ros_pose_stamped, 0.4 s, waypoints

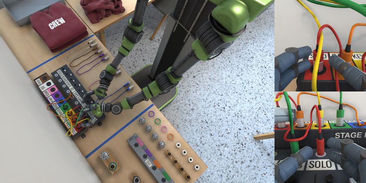R 657 -66 832, 100 1 -5, 1 -100 6, 22, tips 0 -20 145, 12 19 147, -12 19 146. L 744 34 880, 99 0 -11, -1 -100 -9, 26, tips 0 22 145, 12 -21 147, -12 -21 146. Base. Camera 696 354 2020, -29 -22 -93, -77 63 9
right_pose: {position: {x: 0.6566, y: -0.0659, z: 0.8324}, orientation: {x: 0.724, y: 0.025, z: 0.689, w: 0.020}}
right_gripper: {position: 0.0220}
right_thumb: {thumb_x: 0.0000, thumb_y: -0.0201, thumb_z: 0.1454}
right_index: {index_x: 0.0115, index_y: 0.0190, index_z: 0.1466}
right_middle: {middle_x: -0.0115, middle_y: 0.0191, middle_z: 0.1463}
left_pose: {position: {x: 0.7443, y: 0.0344, z: 0.8803}, orientation: {x: -0.744, y: 0.032, z: -0.667, w: 0.028}}
left_gripper: {position: 0.0258}
left_thumb: {thumb_x: 0.0000, thumb_y: 0.0216, thumb_z: 0.1452}
left_index: {index_x: 0.0115, index_y: -0.0212, index_z: 0.1465}
left_middle: {middle_x: -0.0115, middle_y: -0.0214, middle_z: 0.1464}
base: {forward: 0.0000, left: 0.0000, turn_left: 0.000}

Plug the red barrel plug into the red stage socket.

right_pose: {position: {x: 0.5813, y: -0.0656, z: 0.8553}, orientation: {x: 0.768, y: 0.022, z: 0.640, w: 0.019}}
right_gripper: {position: 0.0218}
right_thumb: {thumb_x: 0.0000, thumb_y: -0.0202, thumb_z: 0.1454}
right_index: {index_x: 0.0115, index_y: 0.0186, index_z: 0.1465}
right_middle: {middle_x: -0.0115, middle_y: 0.0187, middle_z: 0.1465}
left_pose: {position: {x: 0.6792, y: 0.0342, z: 0.9101}, orientation: {x: -0.750, y: 0.029, z: -0.660, w: 0.031}}
left_gripper: {position: 0.0262}
left_thumb: {thumb_x: 0.0000, thumb_y: 0.0222, thumb_z: 0.1454}
left_index: {index_x: 0.0115, index_y: -0.0211, index_z: 0.1466}
left_middle: {middle_x: -0.0115, middle_y: -0.0214, middle_z: 0.1461}
base: {forward: 0.0000, left: 0.0001, turn_left: 0.000}
